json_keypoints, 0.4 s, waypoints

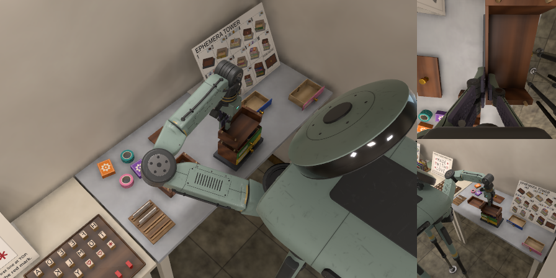R 568 -163 955, -1 0 -100, -100 -9 1, 3. Base. Camera 56 503 2005, 39 -44 -81, -74 -67 0
{"arm": {"points": [568.7, -162.7, 1075.2, 579.7, -161.7, 955.2, 556.5, -163.8, 955.3]}, "base": [0.0, 0.0, 0.000]}

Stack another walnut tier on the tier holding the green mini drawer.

{"arm": {"points": [567.0, -163.0, 1065.6, 576.3, -162.5, 945.6, 556.4, -163.8, 945.7]}, "base": [0.0, -0.2, 0.000]}
